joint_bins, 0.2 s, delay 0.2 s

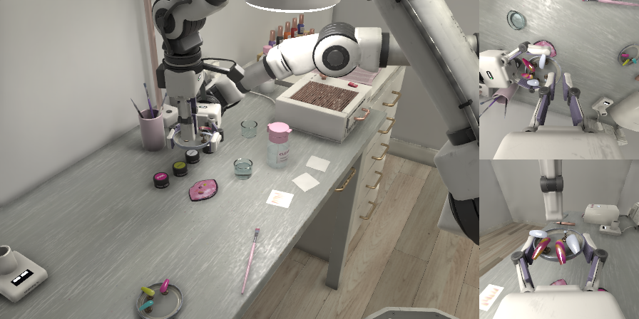R joints 93 -19 35 88 -95 58, 608 162 143, -41 91 0, 91 41 0, 75. L joints 143 -9 90 10 -52 23, 593 184 191, 1 -2 -100, -40 91 -2, 13. Torso joints 537. Camera 126 733 610, 45 -69 -56, -84 -54 0

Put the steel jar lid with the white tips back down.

128 128 128 128 128 128 174 129 128 129 128 129 132 35 128
